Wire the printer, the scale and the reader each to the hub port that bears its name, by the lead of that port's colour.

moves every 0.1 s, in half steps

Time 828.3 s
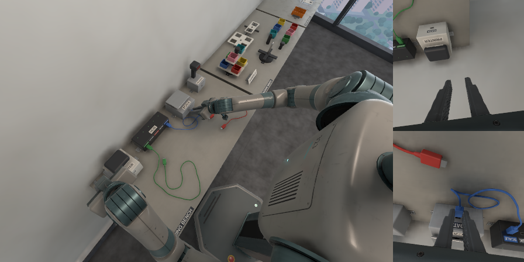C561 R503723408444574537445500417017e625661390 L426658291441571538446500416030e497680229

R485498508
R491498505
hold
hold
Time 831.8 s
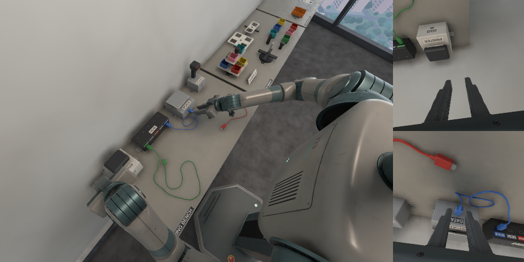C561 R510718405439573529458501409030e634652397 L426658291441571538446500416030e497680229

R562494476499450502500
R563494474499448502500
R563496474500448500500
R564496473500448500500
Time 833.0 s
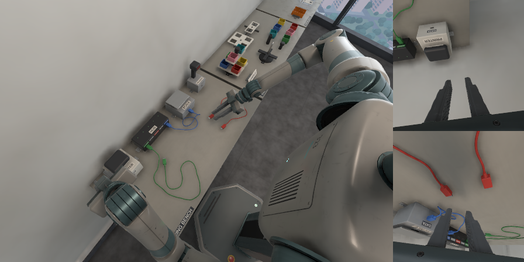C561 R535718396433572483525500403030e642612417 L426658291441571538446500416030e497680229

R519500487500486500500
R516500490500488500500
R515500492500490500500
R515500492500490500500
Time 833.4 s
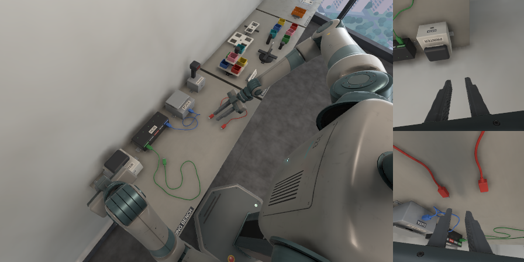C561 R537718395434572478532500405030e637605421 L426658291441571538446500416030e497680229

R516500493498488499500e441456527
R518500494501488498500e441460524
R516500493501488498500e449462520
R518500491501490498500e459470515
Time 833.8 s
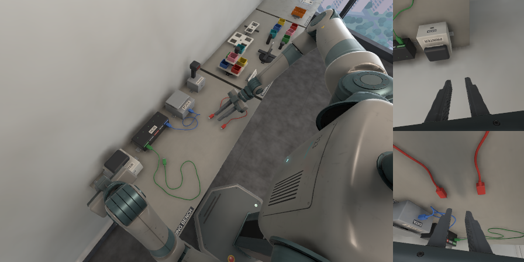C561 R540718395436572474538500408030e629599425 L426658291441571538446500416030e497680229

R522500490500486500500e464476512
R529502487500478500500e471478510
R536504485500472500500e482486506
R543506483500466500500e490496502
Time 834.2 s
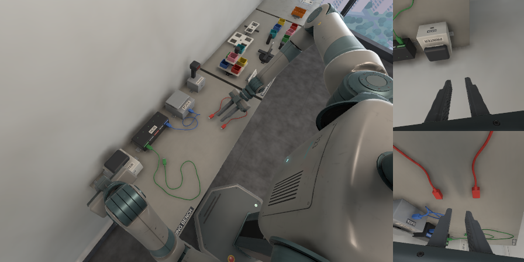C561 R543718394439572467548501412030e625595426 L426658291441571538446500416030e497680229

R551510480498462499500e494502501
R551514483498460499500e487502503
R543518483500466497500e482506503
R530516486501474498500
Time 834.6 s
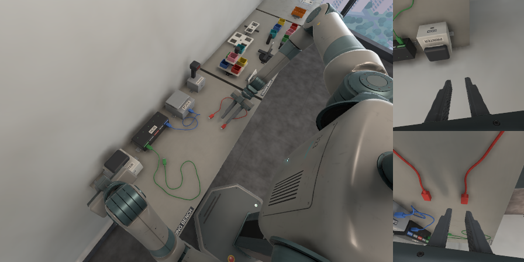C561 R551721391447572455565500424030e624595426 L426658291441571538446500416030e497680229

hold
R509502495500492500500
hold
R501498498
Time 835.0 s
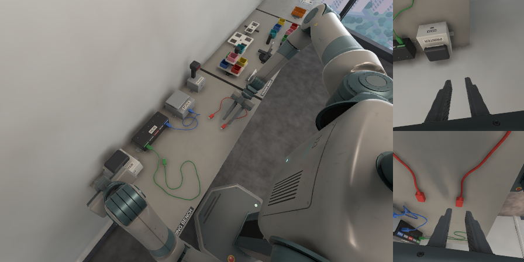C561 R553722390450572452570500428030e622596426 L426658291441571538446500416030e496680229

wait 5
R500498497
hold
hold
R497504495
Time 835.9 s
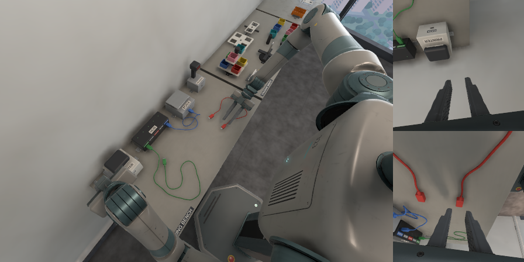C561 R553722390450572451570500428030e622596426 L426658291441571538446500416030e496680229

R492512491
R489526485500498500500e487532497
R487536484500496500500e487544494
R489538485e490542494
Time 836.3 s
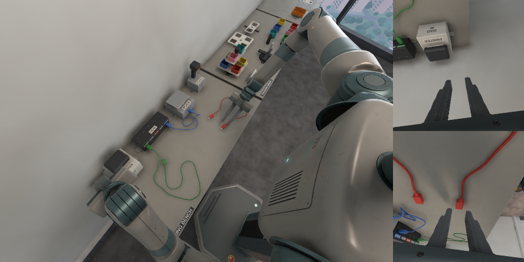C561 R551726389451572451571500429030e620600426 L426658291441571538446500416030e497680229

R492532491e492538494
R495522493e497526495
Re501518496
hold
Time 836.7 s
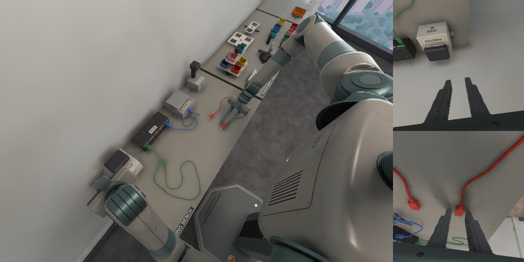C561 R550730388451572450571500430030e620605425 L426658291441571538446500416030e497680229

hold
hold
R501498498500500500470
hold
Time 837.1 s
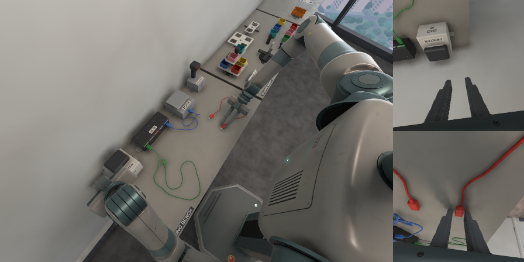C561 R550730388451572450571500430017e620605425 L426658291441571538446500416030e497680229

hold
hold
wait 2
R501488496
R498476493
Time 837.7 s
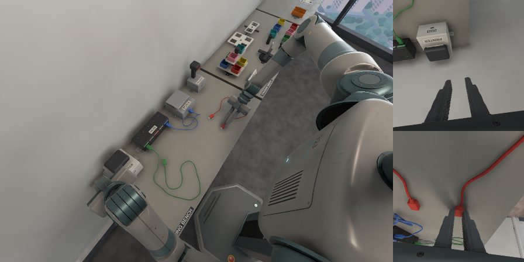C561 R550730388451572450571500430017e620605425 L426658291441571538446500416030e497680229

R483466483503504500500
R463462469502508501500
R438464446500516500500
R416468430500526500500
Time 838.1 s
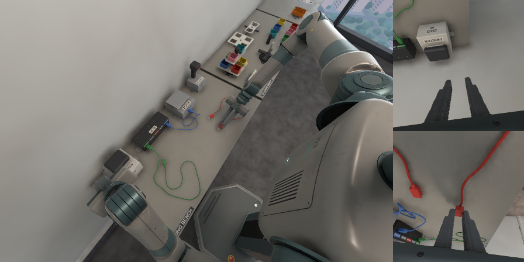C561 R544724382449572454567500426017e621602426 L426658291441571538446500416030e497680229

R400474417500534500500
R394480412500538500500
R394484409499542502500
R392486410499544502500e490610465
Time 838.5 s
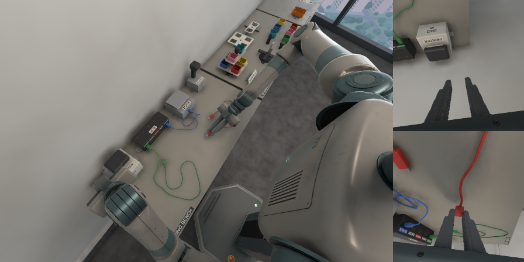C561 R526722368440572465550500413017e619611424 L426658291441571538446500416030e497680229

R392486410500548503500e475620458
R390488413500550503500e453626450
R388490412500552503500e434632442
R390492413500552503500
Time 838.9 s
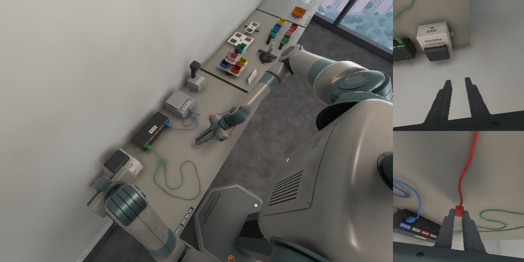C561 R508720354433572483525500403017e613631417 L426658291441571538446500416030e497680229

R391492412502552501500
R393494413502552501500
R394494412500552500500e381622390
R394496414500550500500e374612379
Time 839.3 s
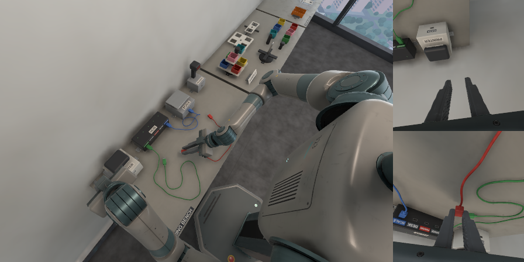C561 R490720340431572502496500400017e596652402 L426658291441571538446500416030e496680229

R394496414502548501500e370598368
R394500414502548501500e372586357
R394498414502546501500e374570348
R394500414500544500500e377554345
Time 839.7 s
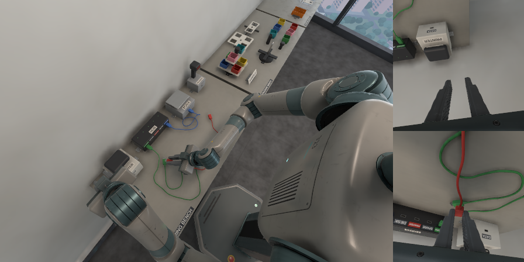C561 R473720327434572521470500405017e575667380 L426658290441571538446500416030e497680229

R393500416500540500500e381538343
R393502419500538500500e384522346
R399502424500532500500e393506356
R406504429500526500500e405494371
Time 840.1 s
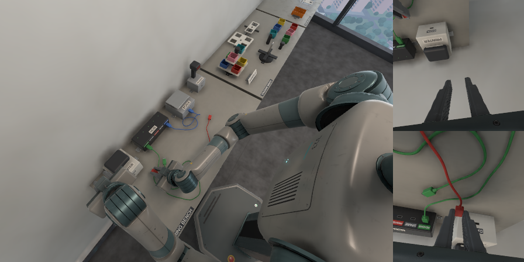C561 R455721314440572535450500413017e556672355 L426658290441571538446500416030e497680229

R418504442502516501500e421484398
R429506454
R449506471
R466508485499500502500
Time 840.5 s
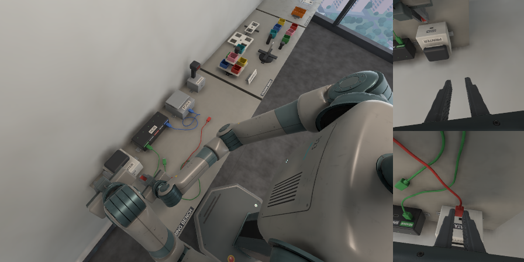C561 R444722306442571539446501416017e545670340 L426658290441571538446500416030e497680229

R482504493
hold
hold
hold
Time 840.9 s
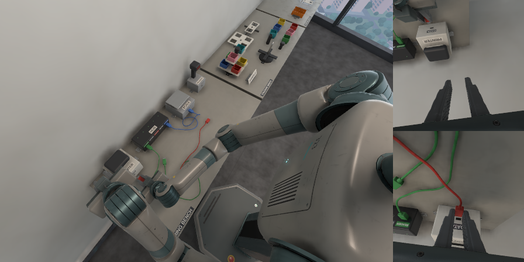C561 R442723306441571538446500416017e544669338 L426658290441571538446500416030e497680229

hold
hold
hold
R503498503
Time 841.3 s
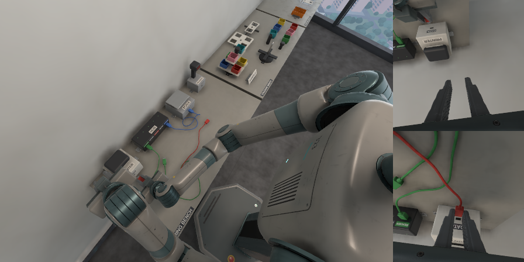C561 R442723306441571538446500416017e544669338 L426658290441571538446500416030e497680229

R505498504
hold
hold
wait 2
R494498501
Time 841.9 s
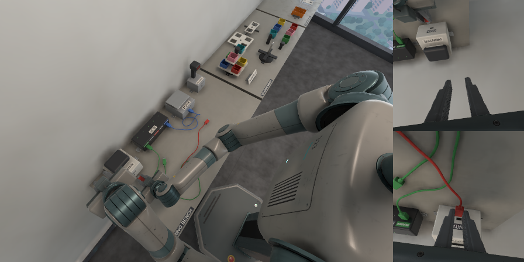C561 R442723306441571538446500416017e544669338 L426658290441571538446500416030e497680229

R486498501
R479498503
R481498507
R484498510
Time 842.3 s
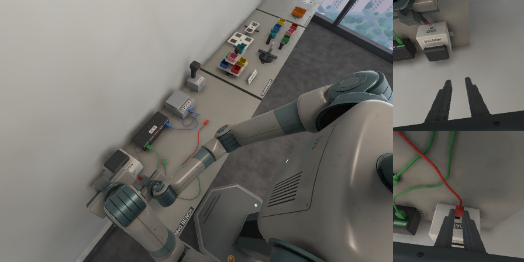C561 R439723306441572538446500416017e542668337 L426658290441571538446500416030e497680229

R488496511500500500500
R488496511
R488498511
R485498511502500501500
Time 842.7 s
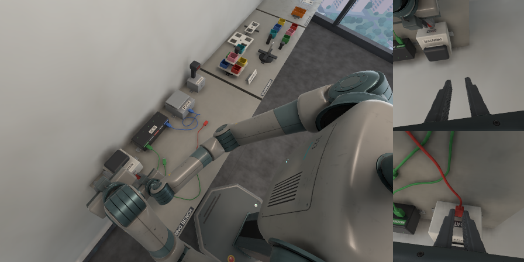C561 R437723308441572538446500416017e541668337 L426658290441571538446500416030e497680229

R481498513
R477498518503500505500
R475500518
R477500518
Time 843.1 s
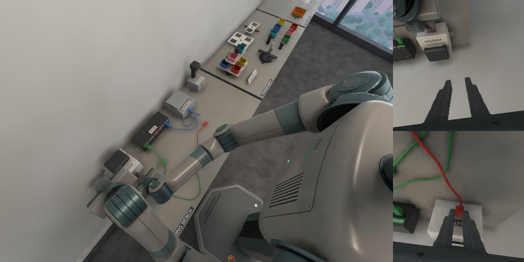C561 R435723309441571538446501416017e540667337 L426658290441571538446500416030e497680229

R483500514503500505500e491492505
hold
hold
hold
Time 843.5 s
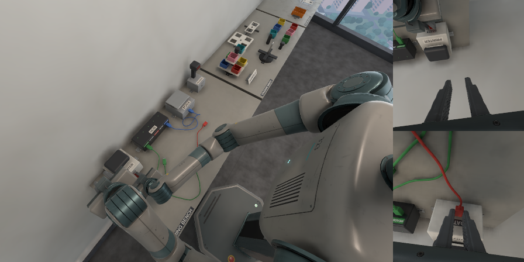C561 R435723309442571539446501416017e539666337 L426658290441571538446500416030e497680229

hold
R488498511502500504500
R495498506500500503500
R500498503
R506498499499500502500
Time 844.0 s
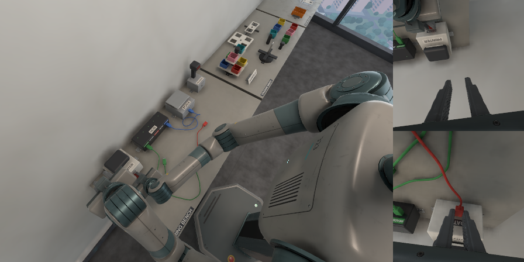C561 R435723309442572538446501416017e539666338 L426658290441571538446500416030e496680229

hold
hold
R506498499500500500500
hold
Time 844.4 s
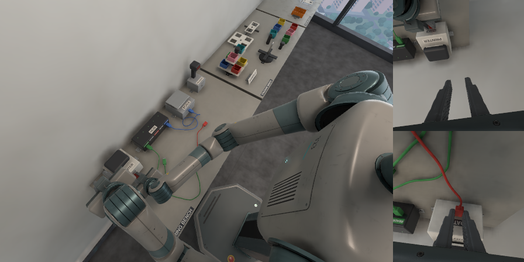C561 R435723309441571538446500416017e540667338 L425658290441571538446500416030e496680229

hold
R506498499500500500513
hold
hold
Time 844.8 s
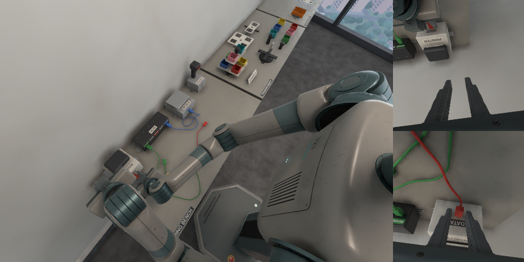C561 R436723309441572538446500416030e540667338 L426658290441571538446500416030e497680229

hold
hold
hold
R508484496 L512498510502502501500
R518470494 L526500525502508501500
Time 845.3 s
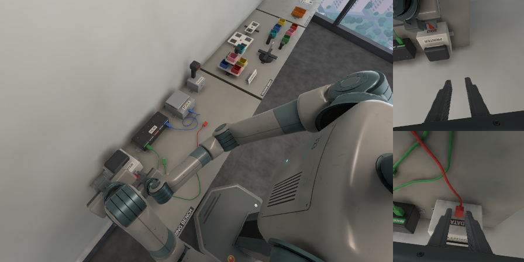C561 R436722308441572538446500416030e540667338 L426658291441571539446500416030e497680229

R533460504 L547508547500516503500
R549460520 L567516566499524502500
R567462548e542512569 L583528585499532502500
R582462571e555512590 L595536598500538500500
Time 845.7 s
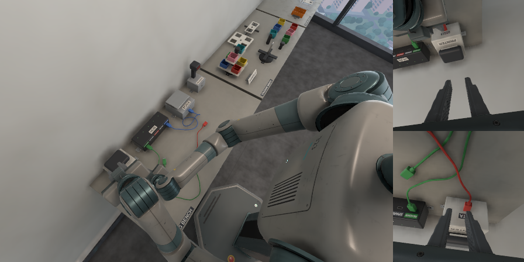C561 R442717311441572538446500416030e544669343 L435660299445570545437500423030e501682231

R592466590e568508603 L600546605500544500500
R594468599e576506605 L603550604502546501500
R594470602e582500605 L600552602502548501500
R595472605e585496605 L600554599503550500500
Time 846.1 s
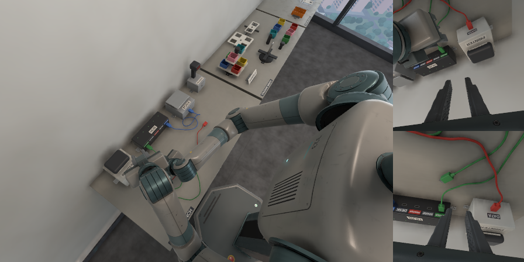C561 R459711328441572538446500416030e556670361 L452670319459570558418499443030e509685230

R593474607e589490603 L597556596503552500500
R593478607e593484601 L595558595503552500500
R592478608e597476596 L592556592502552501500
R591478607e601470595 L591556591500552500500
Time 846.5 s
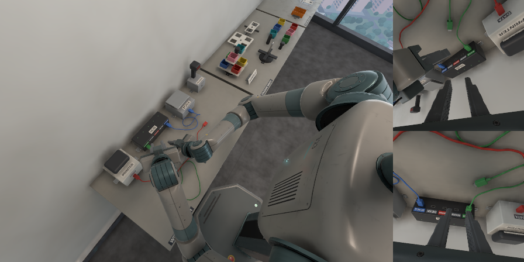C561 R474707346441572538446500416030e572668377 L468679334477570568405499469030e512686229

R592478608e605462593 L589558590501552498500
R591480607e606454591 L589558590501552498500
R591480607502500501500e610448587 L588560589503552500500
R592482605e613440584 L589560587503550500500
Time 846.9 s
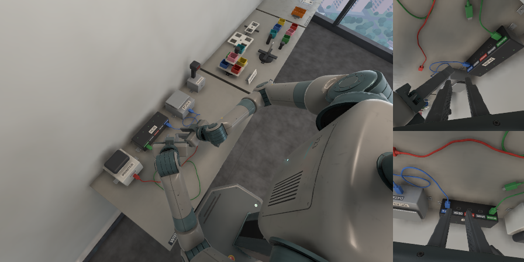C561 R489704363441571538446500416030e589661392 L482689349498570572400499498030e511685232

R592482605e615432578 L590562588503550500500
R591482607e616424573 L589562590503550500500
R591482607e617416566 L591566591503550500500
R591484607e618410559 L589566590503550500500
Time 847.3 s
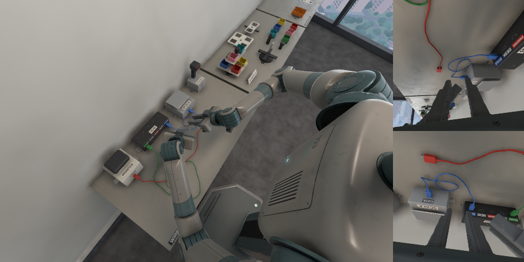C561 R503702381441571538446500416030e609649405 L497700365518569570403500526030e508683239

R591484607e614402554 L589568590500548500500
R589484606e611396545 L588568589500544500500
R589484606e606390539 L584568586500540500500
R590486604e602388531 L580566579501536498500
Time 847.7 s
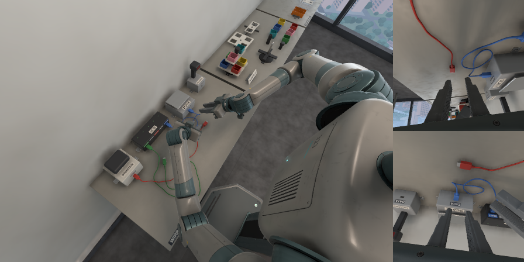C561 R518700399441571538446500416030e627633413 L511712379535569563413500549030e506679253

R592488602e596388523 L567560569503528500500
R587488599502500501500e587392515 L555552556502520501500
R578490588 L538540539502512501500
R566492574 L525528523
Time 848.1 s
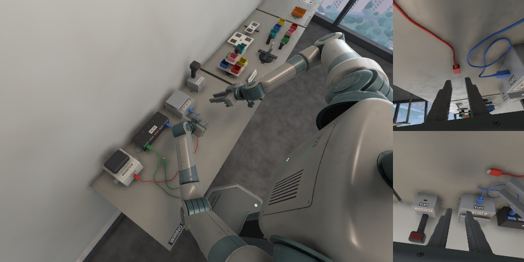C561 R532698415440571538446500416030e642615416 L520720389543568559419500559030e508675264

R550494555 L512516510
R536494538 L505508504
R522496521
hold
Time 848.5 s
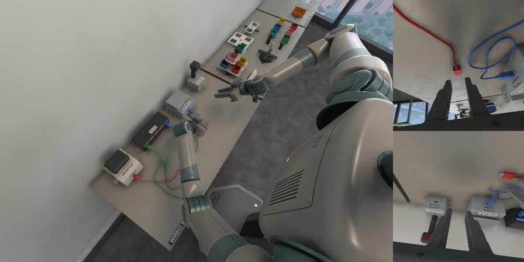C561 R537698422440571538446500416030e648607416 L521722390543568559419499559030e509675266

hold
hold
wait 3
R499498494
hold
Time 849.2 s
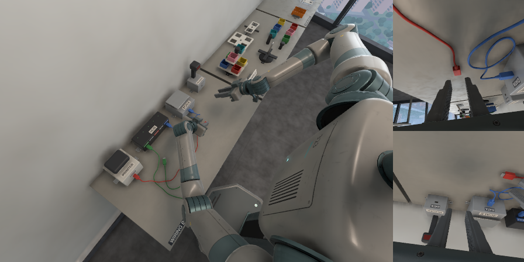C561 R538698422440571538446500416030e648607416 L521722390543568559419499559030e509675266

hold
R498498496
hold
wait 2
L504504501
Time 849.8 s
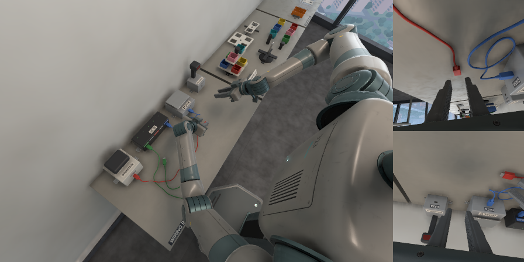C561 R537698422440571538446500416030e648607416 L521722390543568559419499559030e509675266

L507512504e491494511
L512524507e486490514
L512532510e489488517
L509534511e499490520
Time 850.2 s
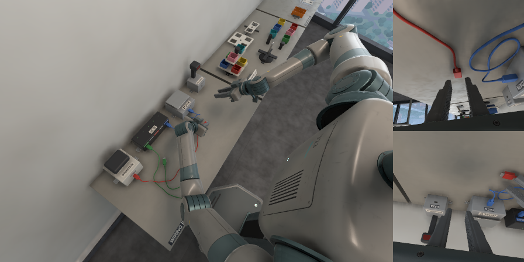C561 R537698422440571538446500416030e648607416 L523726391543568559419499559030e508674267

L509530508e505492519
L507518504e500494513
L503508500500500500500e492494509
Le491496505
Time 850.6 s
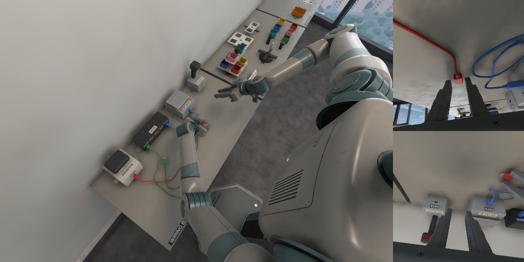C561 R537698422440571538446500416030e648607416 L524730393543568559419500559030e508673269

hold
L500498497
L501498498500500500470
hold
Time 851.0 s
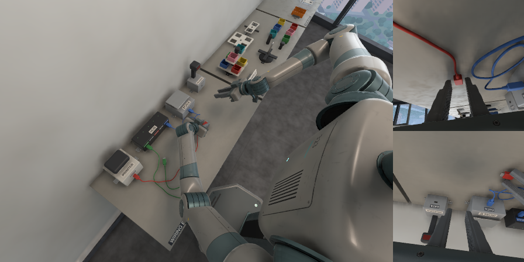C561 R537698422440571538446500416030e648607416 L524730393543568559419500559021e507673269

hold
hold
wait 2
Le489494504
Le469488503
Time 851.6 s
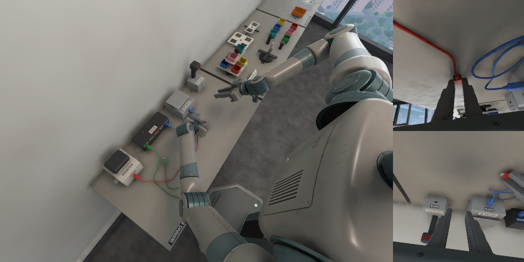C561 R537698422440571538446500416030e648607416 L524730393543568559419500559017e507672269

Le451480503
Le441474503
Le438470506
Le440466510
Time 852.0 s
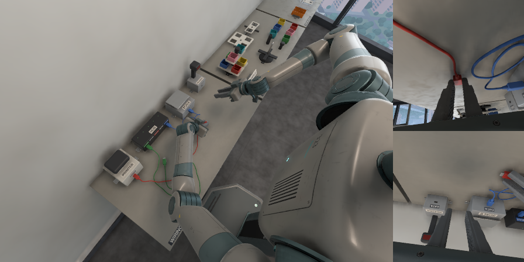C561 R537698422440571538446500416030e648607416 L524730393543568559419500559017e498669269

Le441464511
Le446462515
L501496496e447462516
L500488497e459468512
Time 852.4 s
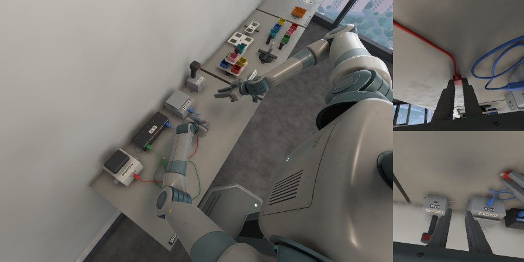C561 R537698422440571538446500416030e648607416 L524730393543568559419500559017e489664270

L500478497e471476507
L495468493500496500500
L491462489500488500500
L476462482500478500500
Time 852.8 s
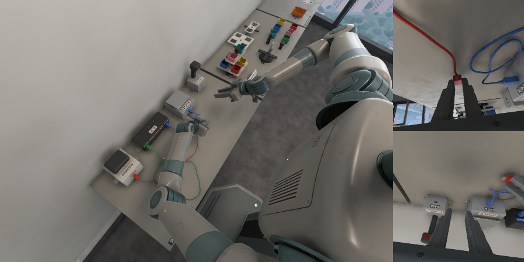C561 R537698422440571538446500416030e648607416 L523726392540569560417500556017e484661269

L465464476501468498500
L452470470501460498500
L446474465501454498500
L440478463503450500500
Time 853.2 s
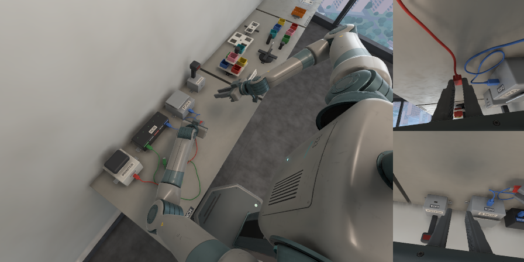C561 R537698421440571538446500416030e648607416 L516721388529568567408500540017e482665260

L437482463502450501500
L435486462502450501500
L433488462500450500500
L434492461500448500500
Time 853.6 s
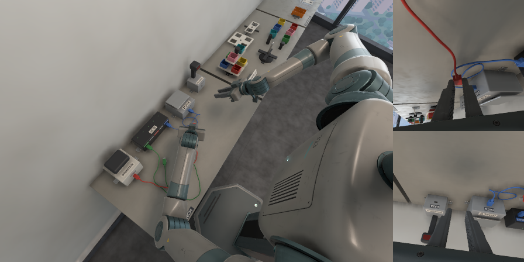C561 R537698421440571538446500416030e648607416 L505719382507568573400500509017e488673249

L434492461502448501500
L434496461502448501500
L434496461502450501500
L434498463502450501500
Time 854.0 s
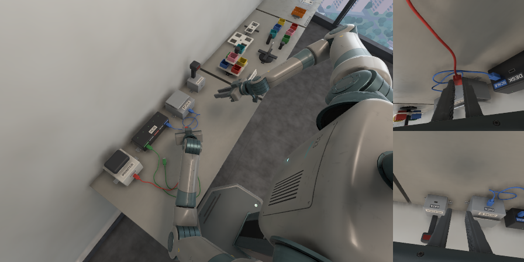C561 R537698421440571538446500416030e648607416 L494718376486568572402500481017e499679243

L434498463502450501500
L434500463500450500500
L435502462500450500500
L435504462500450500500
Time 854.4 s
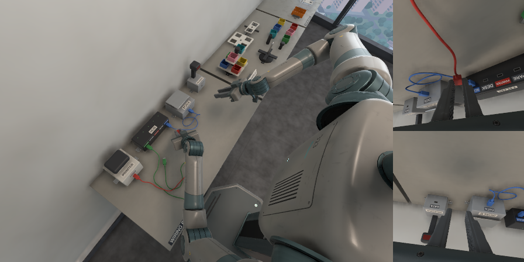C561 R537698422440571538446500416030e648607416 L483719370467568566411501454017e509683241

L437504463499448502500e557510519
L434506466500448503500
L434508466500450503500
L436512470502452501500
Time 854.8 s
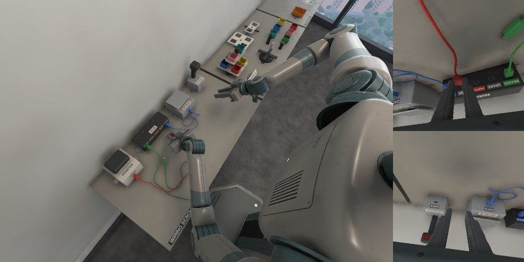C561 R537698422440571538446500416030e648607416 L472720365449567554428500431017e518684244

L439514473500454500500
L450516482500460500500e521492544
L465514489500470500500e503490537
L478510495499482502500e495492525
